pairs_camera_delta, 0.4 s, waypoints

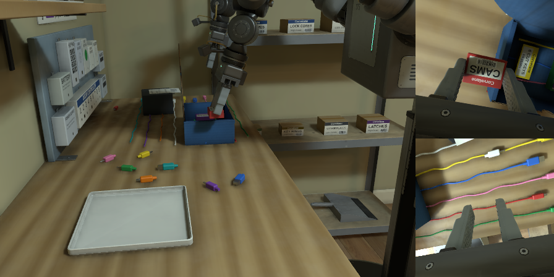R 7 -275 1391, -24 92 30, -7 -32 94, 31. L 23 -84 1006, -32 91 27, -11 -32 94, 51. Base. Camera 371, -2 -94 -33

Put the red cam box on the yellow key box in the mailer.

R: position x=+0 y=+0 z=+0 | L: position x=-25 y=-3 z=+91 rotation rx=+0.5 ry=+1.6 rz=+0.6 grip=-3
